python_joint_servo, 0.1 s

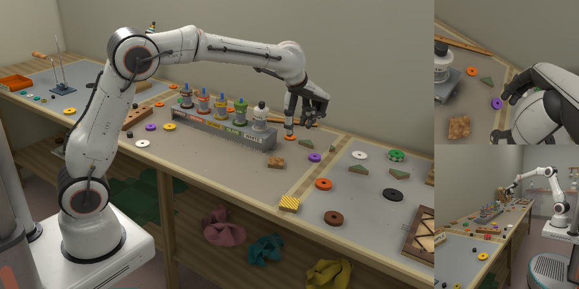R joints 23 20 84 6 50 -44, 716 -203 964, 0 1 -100, 100 -3 0, 66, tips 21 23 176, 33 110 178, 9 110 178, -14 57 93, -30 55 84. Torso joints 375. Base. Camera -250 -747 1518, 63 59 -50, 69 -73 1
arm.servo_j([0.402, 0.349, 1.459, 0.103, 0.873, -0.772])
arm.gripper.move(0.066)
arm.move_thumb(0.021, 0.023, 0.176)
arm.move_index(0.033, 0.110, 0.178)
arm.move_middle(0.009, 0.110, 0.178)
arm.move_ring(-0.014, 0.057, 0.093)
arm.move_little(-0.030, 0.055, 0.084)
torso.move(0.375)
base.move(0.000, 0.000, 0.000)

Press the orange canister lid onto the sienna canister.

arm.servo_j([0.483, 0.405, 1.440, 0.177, 0.866, -0.909])
arm.move_ring(-0.014, 0.057, 0.094)
arm.move_little(-0.030, 0.056, 0.084)
